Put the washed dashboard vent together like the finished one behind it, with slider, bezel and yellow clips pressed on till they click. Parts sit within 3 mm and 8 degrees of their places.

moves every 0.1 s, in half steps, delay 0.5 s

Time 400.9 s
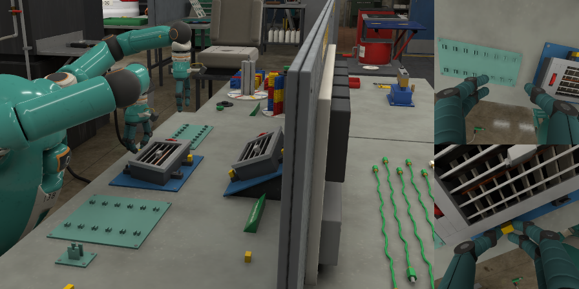C519 R440626616498600500441499419008t500487646i512516647m488508645e443562542 L470602657500600500490500401060t500539645i512462647m488462647e409560695

R500492500t500494500i500504500m500508501
R500480500i500502500m500507501
R498474496m500506501
R491482476498500500500
R483494458498500502500
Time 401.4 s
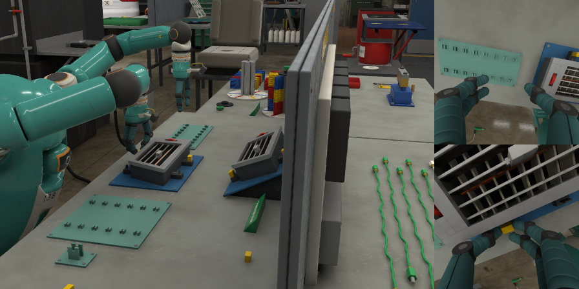C519 R440626616498600500441498419016t500483645i512519647m488512646e443563542 L470602657500600500490500401060t500539645i512462647m488462647e409560695

R487510468
R494522488
R498526500
R498534500
hold
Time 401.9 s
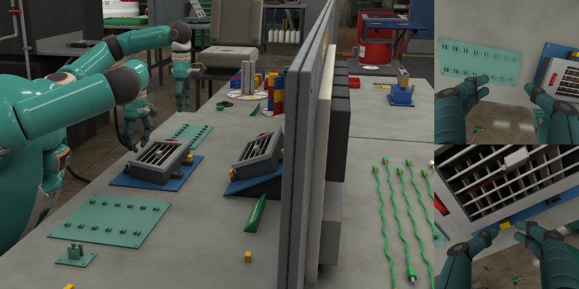C519 R439622612498600499441498419026t500478645i512522647m488521647e444560537 L470602657500600500490500401060t500539645i512462647m488462647e409560695

R496530496494498504500t500496503
hold
Rt500495504
R494526494t500492505i500502500m500502500
R494510494t500491505
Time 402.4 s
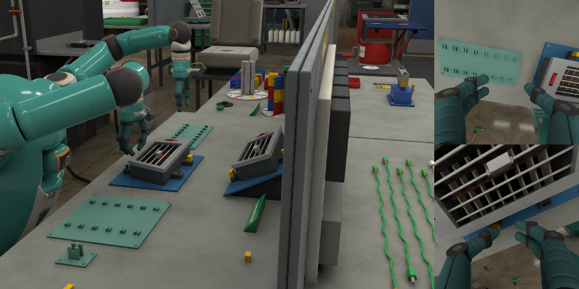C519 R438624610499600501440500420024t500480643i512522647m488521647e445560535 L470602657500600500490500401060t500539645i512462647m488462647e409560695

R496492496t500491505
R498482498t500492503
R500472490t500496501
R497468454498502500500t500502498
R494470414t500504498
R493480388500502502500t500504498
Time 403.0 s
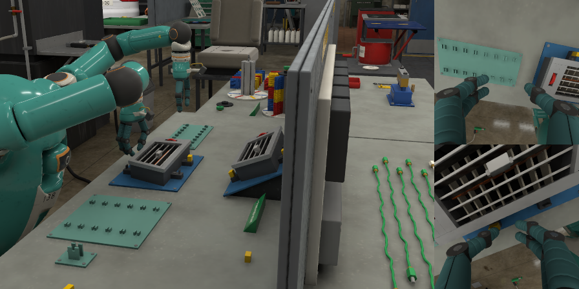C519 R438623609499600500441499419029t500476646i512523647m488523647e445560535 L470602657500600500490500401060t500539645i512462647m488462647e409560695

R493490376500502502500
R493498370498502502500
R491500370498502502500e495494374
R491500370e483496374
R491500370498502500500e473502371
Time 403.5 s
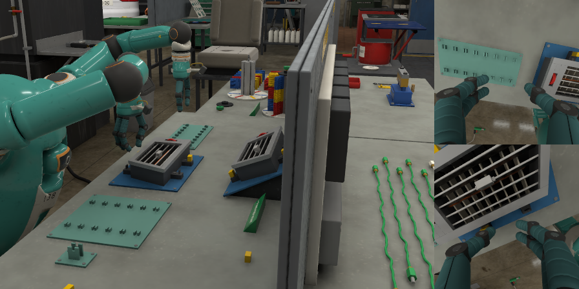C519 R437615596498600499440498420032t500474646i512523647m488523647e448555520 L470602657500600500490500401060t500539645i512462647m488462647e409560695

R493500372e461506369
R493500372498502502500e447508371
R491500372e431510368
R491500372500502502500
R493500372
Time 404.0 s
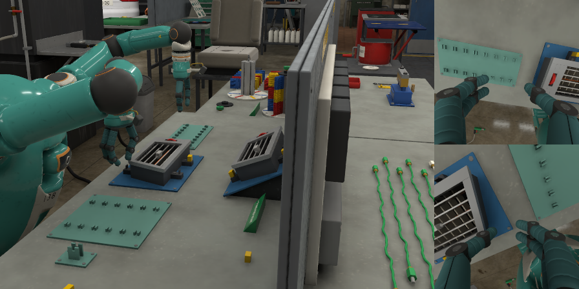C519 R435615561498600499439498421031t500475646i512523647m488523647e446554484 L470602657500600500490500401060t500539645i512462647m488462647e409560695

R493500372498502500500
R491500374498504500500
R491500374
R493500372
R495500372500502500500
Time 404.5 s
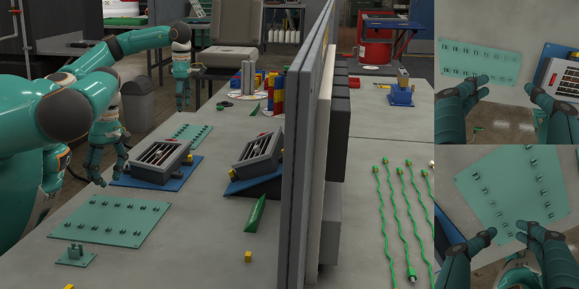C519 R434615525498600499437498422031t500475646i512523647m488523647e425558449 L470602657500600500490500401060t500539645i512462647m488462647e409560695

R493500374
R493502374498502500500
R495506372498502500500e402502500
R495514376
R495536396
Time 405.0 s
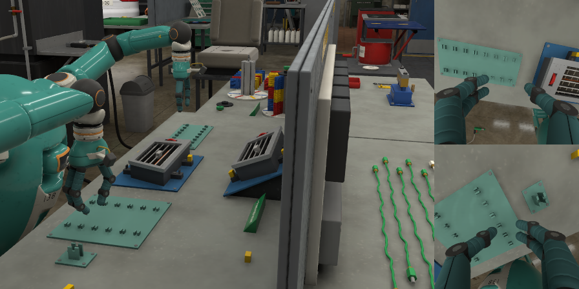C519 R432615490498600498436497423031t500475646i512523647m488523647e387560429 L470602657500600500490500401060t500539645i512462647m488462647e409560695

R496556420498502500500
R499552456
R500536484
R500518498
hold
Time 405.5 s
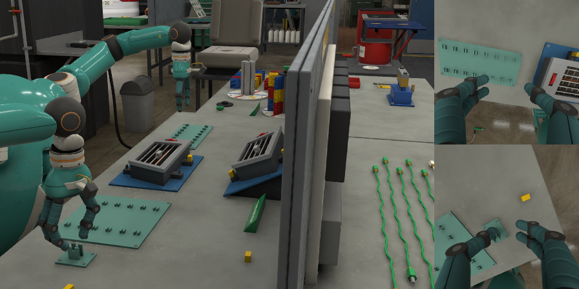C519 R430617455498600498434497425031t500475646i512523647m488523647e361560429 L470602657500600500490500401060t500539645i512462647m488462647e409560695

hold
hold
R506516496500506500500t500506500i500494500m500494500
R510530490500508500500
R506526492500506500500t500506500i500494500
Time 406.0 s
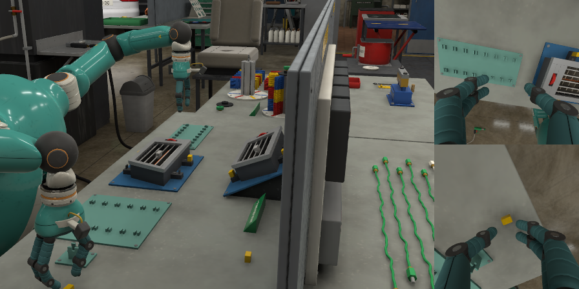C519 R430627447497600498434497425031t500475646i512523647m488523647e360560429 L470602657500600500490500401060t500539645i512462647m488462647e409560695

R502512498t500506500i500494500m500494500
R500504500t500503499i500497499m500497499
Rt500508497i500493498m500493498
Rt500514494i500489496m500490496
Rt500516494i500487495m500488496
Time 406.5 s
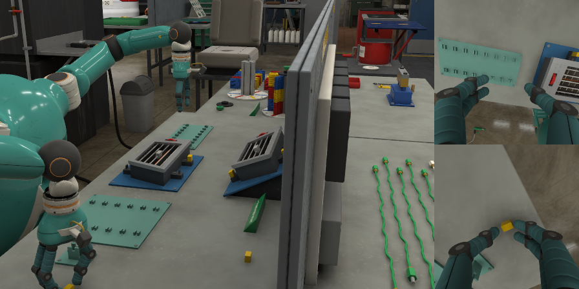C519 R431632445497600498431497428019t500481646i512518647m488518647e362560429 L470602657500600500490500401060t500539645i512462647m488462647e409560695

Rt500513495i500486495m500492497
R500498500i500484494
R500488500t500509497i500486495m500499500
R500472504t500506498i500488496m500502501
R501448526t500504499i500489497m500503502
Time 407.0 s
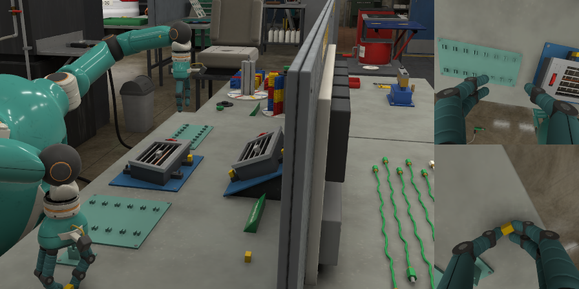C519 R431632445498600498431497428007t500488644i512516647m488507644e362560429 L470602657500600500490500401060t500539645i512462647m488462647e409560695

R503432554498498500500t500503499i500491497m500505502
R504446588498496500500t500501499i500492497m500505502
R503472612t500501500i500493498m500505502
R503490622502498502500t500501500i500494498
R503498624502496502500t500503499i500493498
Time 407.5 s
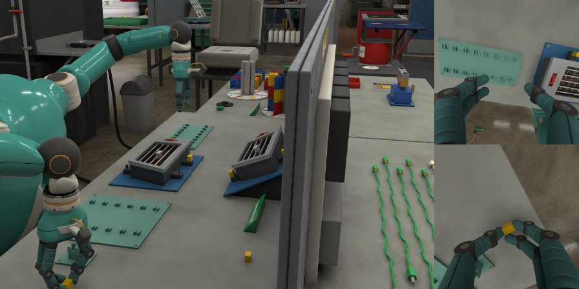C519 R431626448498600498430497428006t500488645i512517647m488505643e361559429 L470602657500600500490500401060t500539645i512462647m488462647e409560695

R503500624500496500500i500494498
R503500624e626500521
R503500624502498500500t500503499i500495499
R505500624502496500500
R505502624
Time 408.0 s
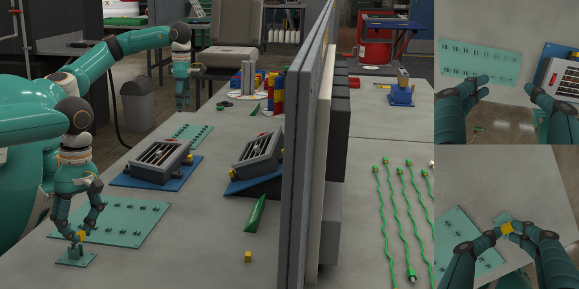C519 R432618477498600497433496426011t500485646i512515647m488511646e379560428 L470602657500600500490500401060t500539645i512462647m488462647e409560695

R505500624500498500500t500502499e632490591
R503500624500498500500i500495498m500501500e617484607
R503500626502496500500i500496498e601486617
R505502626e585488622
R505502624502498500500t500504499i500494498m500499500e571494624
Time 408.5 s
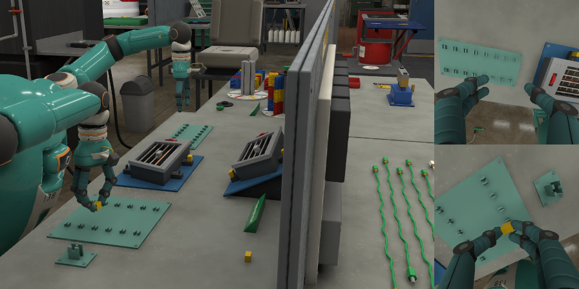C519 R433618515498600497435496424011t500485645i512516647m488511646e416560441 L470602657500600500490500401060t500539645i512462647m488462647e409560695

R505500624502496500500t500507498i500492498m500497499e557498629
R503500626t500509497i500491497m500496498e543498627
R503502626502496498500t500507497m500497499e527492629
R503504624t500504498i500493497m500499500
R505508616502496498500t500502499i500494498m500502501
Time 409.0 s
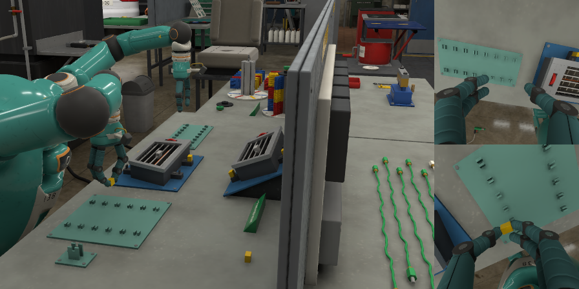C519 R433618547497600498437496422011t500485645i512515647m488511646e443556474 L470602657500600500490500401060t500539645i512462647m488462647e409560695

R503514602
R502518566502498500500t500502500
R501518530t500503499i500493498
R502514508502498500500t500504499
R500508502i500494498
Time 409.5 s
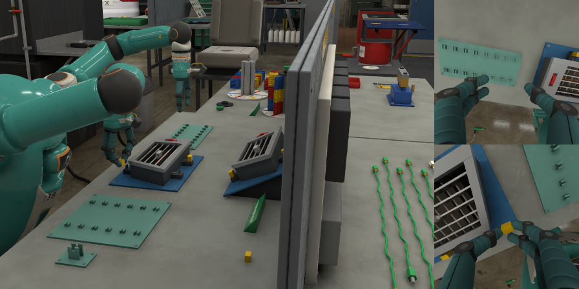C519 R434619581498600498440497420009t500486645i512515647m488508645e449556509 L470602657500600500490500401060t500539645i512462647m488462647e409560695

Rt500504499i500495498
R500500500t500503499m500501500
Ri500496499m500502501
Rt500502499
hold
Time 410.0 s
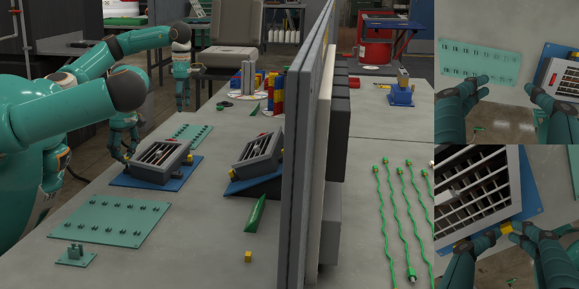C519 R434623590497600498441497419010t500485646i512515647m488510645e449559518 L470602657500600500490500401060t500539645i512462647m488462647e409560695

R502502500500498504500
R502506500502496508500i500496499
R502512500
R500514500
R500510500
hold
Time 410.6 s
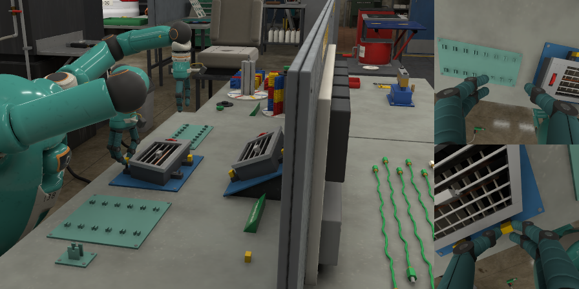C519 R434623590497600499441497419012t500485646i512515647m488512646e450559518 L470602657500600500490500401060t500539645i512462647m488462647e409560695

hold
R500500500
Rt500501500i500497499
R500502500i500499500
R500504500t500499500i500501500m500501500
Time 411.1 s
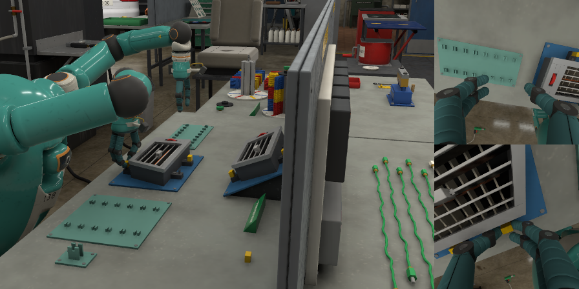C519 R434626590494600499443496418012t500485646i512515647m488512646e450562517 L470602657500600500490500401060t500539645i512462647m488462647e409560695

Rt500498500i500502500m500503500
Rt500496500i500503500m500504500
R500498500t500495500i500505500m500505500
R500492500t500495499i500505499m500507500
R500480500
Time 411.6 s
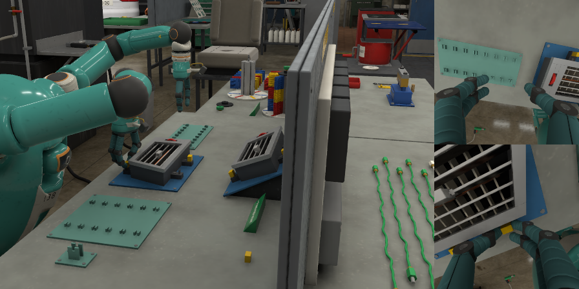C519 R434626590494600499443496418012t500484646i512516648m488512646e450562517 L470602657500600500490500401060t500539645i512462647m488462647e409560695

R498474496t500498500
R489482478498502496500m500502500
R481496460498504492500i500499500
R485510470i500499500
R494522488
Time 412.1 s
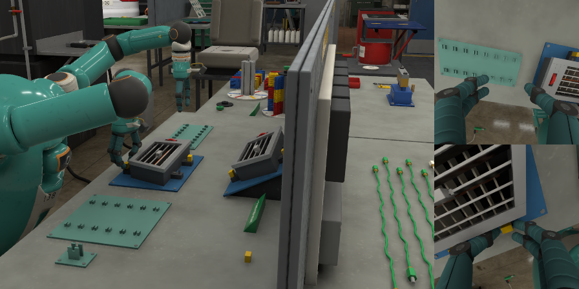C519 R434625590494600499443496418024t500479645i512521647m488518646e450561517 L470602657500600500490500401060t500539645i512462647m488462647e409560695

R498528498498500500500
R498534498
R498532496
R496530494
Rt500495503
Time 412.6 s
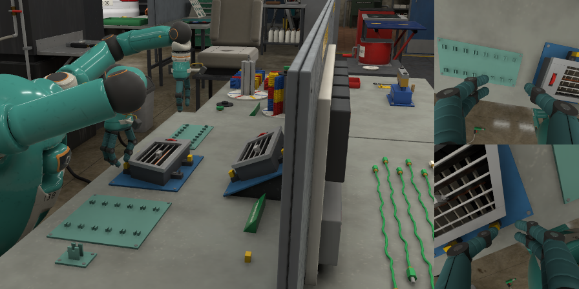C519 R432623584498600499441499419027t500477645i512521647m488521646e450558512 L470602657500600500490500401060t500539645i512462647m488462647e409560695

Rt500495504
R496526494t500492504i500502500m500503500
R496510494t500491505
R496492494t500490504
R498480498t500492503
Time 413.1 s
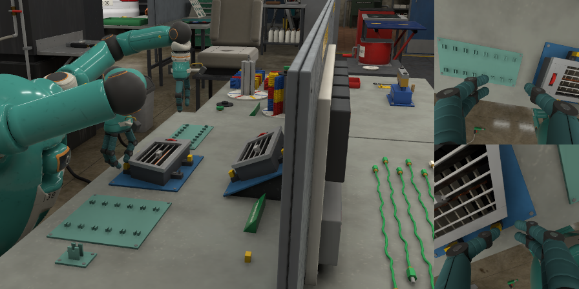C519 R432624585500600501441501420023t500481643i512521647m488521646e450559512 L470602657500600500490500401060t500539645i512462647m488462647e409560695

R504470496496502502500t500496501
R521462474498514502500t500503499
R539460445500528502500t500504498
R556474421500540500500t500504498
R566490408500548500500e486490400
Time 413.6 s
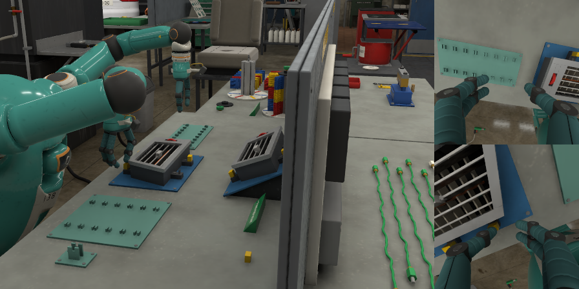C519 R431621584499600499441498419035t500472647i512523647m488524646e450558512 L470602657500600500490500401060t500539645i512462647m488462647e409560695

R570498402498554500500
R570498400498554500500
R570500402500554500500
R572500402500554500500
R572500402498552500500
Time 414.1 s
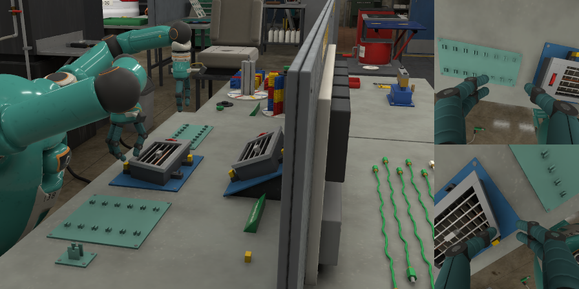C519 R443614568497600499420498440031t500475645i512523647m488524646e448554494 L470602657500600500490500401060t500539645i512462647m488462647e409560695

R570500402498552500500
R570500404498554498500
R572500402498554498500
R572500402500552500500
R570500402500552500500e481500474
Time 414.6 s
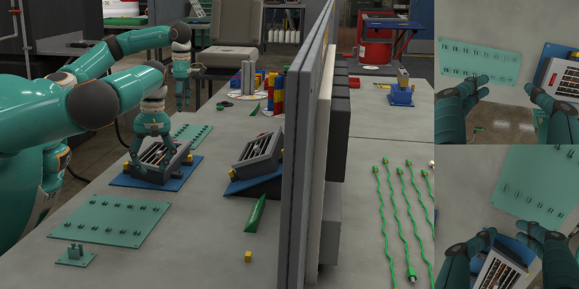C519 R463613541497600500401497487031t500475645i512523647m488524646e441556470 L470602657500600500490500401060t500539645i512462647m488462647e409560695

R570500402498554500500e486502482
R572498404498554498500e494506490
R572500402498554498500
R572500402500552498500
R572506402500552498500
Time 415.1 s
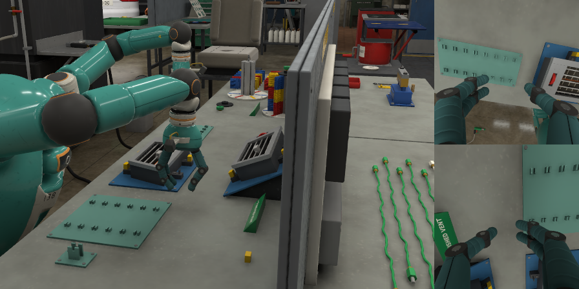C519 R483614514496600502407496537031t500475645i512523647m488524646e434558458 L470602657500600500490500401060t500539645i512462647m488462647e409560695

R570518406498554500500
R558542421498554500500
R543562443498550498500
R525558467498544498500
R510540488498534498500
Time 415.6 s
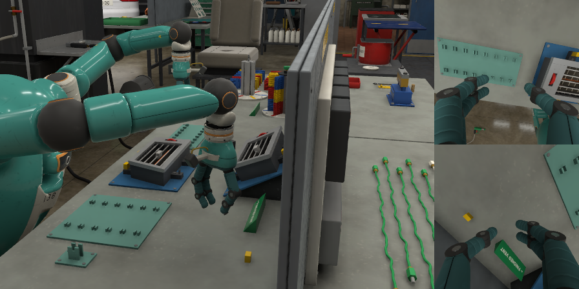C519 R503614487498600503437496578031t500475645i512523647m488524646e435561458 L470602657500600500490500401060t500539645i512462647m488462647e409560695

R502520500500518498500
R500506502500506500500
hold
hold
R504518498500504496500t500504500i500496500m500497500
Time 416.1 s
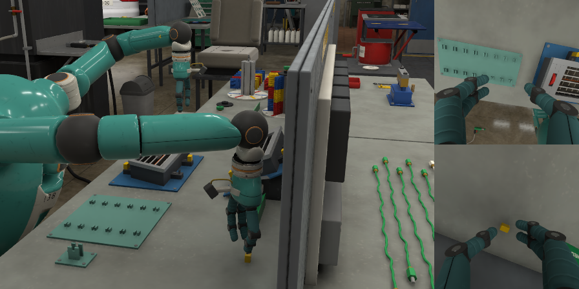C519 R513626473499600503476497597031t500475645i512523647m488524646e440568462 L470602657500600500490500401060t500539645i512462647m488462647e409560695

R506534496500506494500t500510500i500495500m500490500
R504530496500504498500i500495500
R502514500500502500500t500505500i500495500m500496500
Rt500503500i500495500m500496500
Rt500501500i500499500m500499500
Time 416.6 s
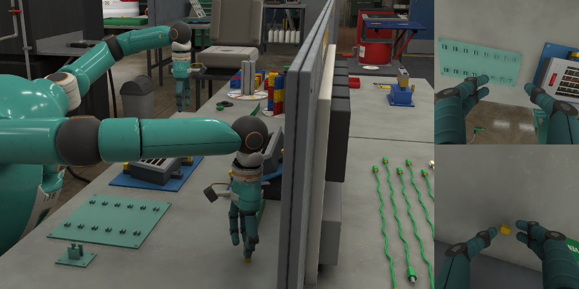C519 R514629473500600503480497598030t500476645i512523647m488523646e439569461 L470602657500600500490500401060t500539645i512462647m488462647e409560695

Rt500506497i500497498m500495498
Rt500512495i500493497m500490496
Rt500515493i500490496m500487495
R500498500
R500486500t500512495m500485494
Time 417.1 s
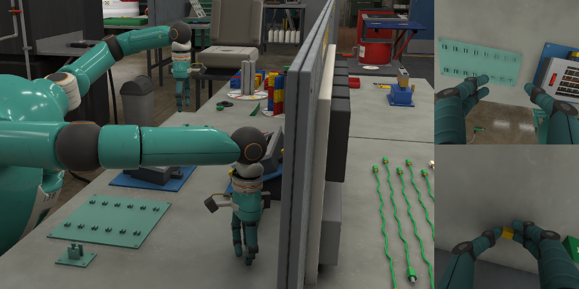C519 R514632473502600503482497598014t500484646i512516647m488516647e439571461 L470602657500600500490500401060t500539645i512462647m488462647e409560695

R498472504500498500500m500484494
R491458526500482500500t500510496m500483494
R481450552500462500500i500499500
R474462573500444500500
R470482583500434502500
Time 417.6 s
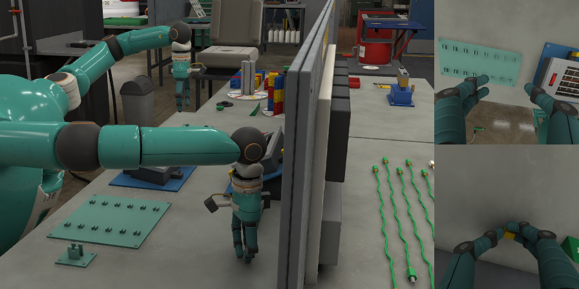C519 R514632473502600503482497598006t500489643i512506643m488517647e439571461 L470602657500600500490500401060t500539645i512462647m488462647e409560695

R470494587500428502500e506488512
R470498589500426502500t500509497i500501501m500484494e504488514
R468500589500428500500t500508497m500485494
R468502589500428500500t500507498i500502501m500485495
R468500587500428502500t500506498i500502501m500488496
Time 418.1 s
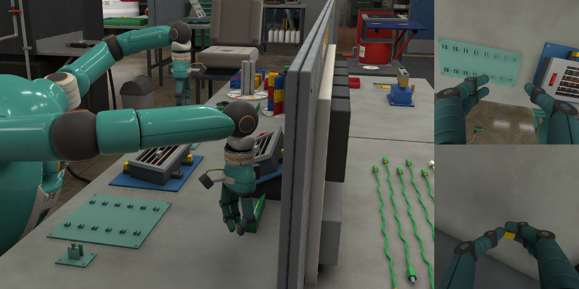C519 R509622488500600503446497584005t500489644i512505642m488517647e438565461 L470602657500600500490500401060t500539645i512462647m488462647e409560695

R468500587500428502500t500505498i500503501m500489496
R470500589500428500500t500505498i500504501
R470500589500428500500t500503499i500504501m500491497
R468502587500428502500
R468500587500428502500t500504498m500490496e521496551
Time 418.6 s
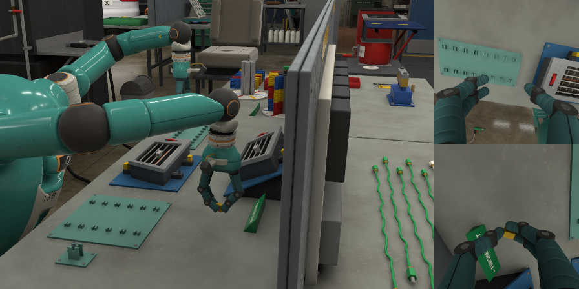C519 R500622512498600502405498530007t500488645i512507643m488516647e441564466 L470602657500600500490500401060t500539645i512462647m488462647e409560695

R470500589500428500500t500506498i500499500m500489496
R470500589500428500500t500507497
R468502587500428500500t500510496i500497499m500488496
R468500587502428500500
R468500587502428500500t500509497
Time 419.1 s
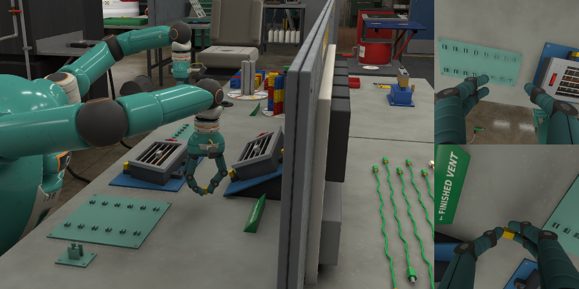C519 R491622536497600499407497462010t500486645i512511645m488516647e447564478 L470602657500600500490500401060t500539645i512462647m488462647e409560695

R470500589500428500500t500507497m500488496
R470500589500428500500t500506498i500501500m500489496
R472502583500430500500t500505498m500490496
R479504559502442500500t500504499i500502501m500490497
R489506532502458500500i500502501m500491497
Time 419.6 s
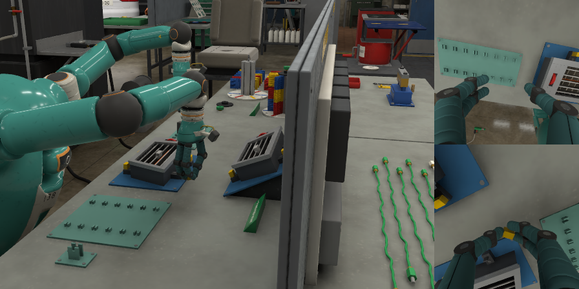C519 R481622563499600498459498409008t500487645i512508644m488516647e451565494 L470602657500600500490500401060t500539645i512462647m488462647e409560695

R496506512502476500500m500490497
R498504504500490500500m500491497
R500500502500496500500t500504498i500502500m500492497
R500500500t500503499i500502501m500493498
Ri500502501
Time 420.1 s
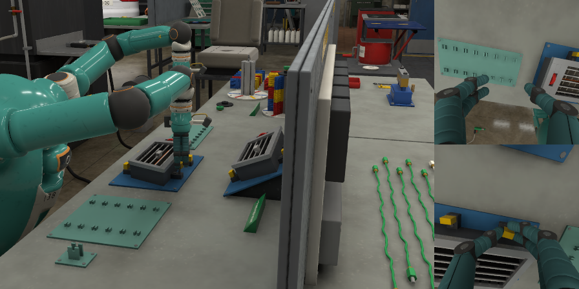C519 R475622579500600498508498400009t500486646i512510644m488516647e452566509 L470602657500600500490500401060t500539645i512462647m488462647e409560695

Rt500505498i500500501m500492497
R500500500t500506498i500499500
R498504502498496500500
R498506504496492502500t500505499
R498506504t500504499i500501500m500493498
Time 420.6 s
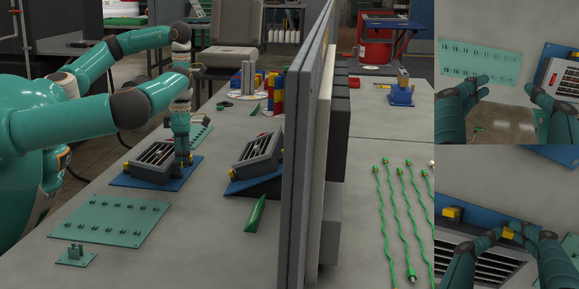C519 R475623579500600498514498401011t500485646i512512646m488515647e452567510 L470602657500600500490500401060t500539645i512462647m488462647e409560695

R498506502498498500500m500494498
R500510500t500503498i500502500m500495498
R500514500t500503499m500495499
Rt500502499i500502501m500496499
Rt500505498i500499500m500493498
R500500500t500507497i500497499m500491497
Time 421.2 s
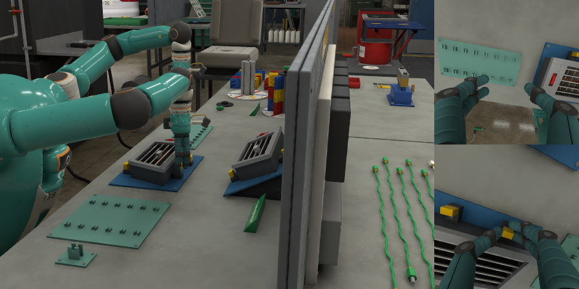C519 R475624580500600496517496402011t500485646i512512645m488515647e452567511 L470602657500600500490500401060t500539645i512462647m488462647e409560695

Rt500506498i500497499
Rt500504499i500499500m500494498
R500502500t500501500i500501501m500498500
R500504500t500499500i500503501m500501500
Rt500498500i500504500m500502500
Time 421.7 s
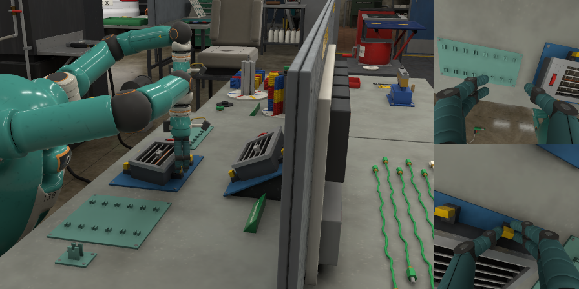C519 R475626580500600496517496402011t500486645i512513646m488516647e452568511 L470602657500600500490500401060t500539645i512462647m488462647e409560695

Rt500496500i500505500m500503500
R498498500t500495500i500505500m500504500
R498494500t500492500i500506501m500504500
R498482502t500491500
R498472498500500500500m500501499e496476500
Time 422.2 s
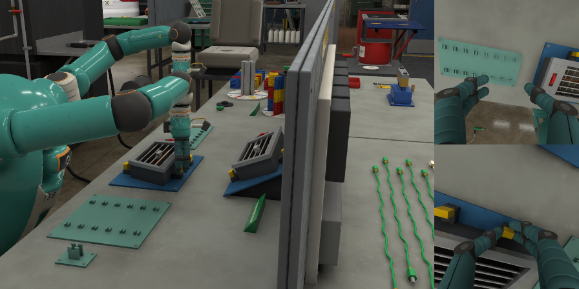C519 R475627580500600496517496402013t500485646i512513646m488517648e452569511 L470602657500600500490500401060t500539645i512462647m488462647e409560695

R499476474502504498500t500495500e497478470
R499492454502508498500t500499500i500501500
R499510464t500502500
R498522486t500503500
R500528498
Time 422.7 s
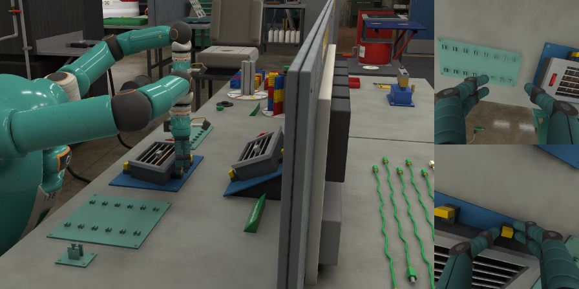C519 R475624580500600496517496402026t500477646i512520647m488522647e452566511 L470602657500600500490500401060t500539645i512462647m488462647e409560695

R500536498t500503500
R500534494t500502501
hold
hold
Rt500500503
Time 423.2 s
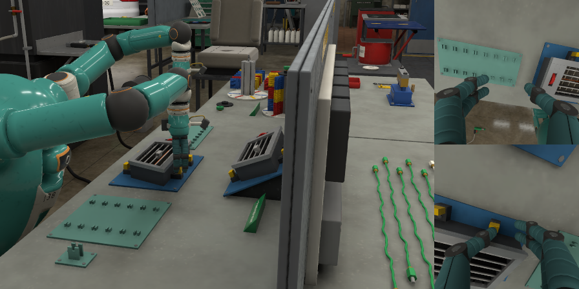C519 R475623574501600498514498401028t500476645i512521647m488521647e452566503 L470602657500600500490500401060t500539645i512462647m488462647e409560695

R500528490t500493503i500506500m500506500
R500512490t500482503i500514500m500514500
R500494492t500470502i500522500m500521500
R500476498t500464500i500522500m500522500
R500454504498500500500t500471498m500515500
R496426506t500494499
